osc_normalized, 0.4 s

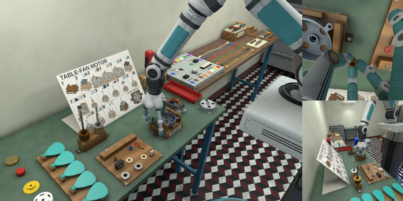R 533 190 91, 0 0 -100, 70 72 0, 8, tips 0 -12 146, 89 -29 145, 7 10 147, -8 10 146, -89 -29 145. Base. Camera 4 819 761, 54 -62 -57, -74 -68 4

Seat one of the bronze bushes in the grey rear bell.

[-0.082, -0.443, 0.019, -0.007, -0.002, -0.223, 1.00, 0.000, 0.000, 0.000, 0.000, 0.000, 0.000, 0.000, 0.000, 0.000, 0.000, 0.000, 0.000, 0.000, 0.000, 0.000, 0.000, 0.000, 0.000]
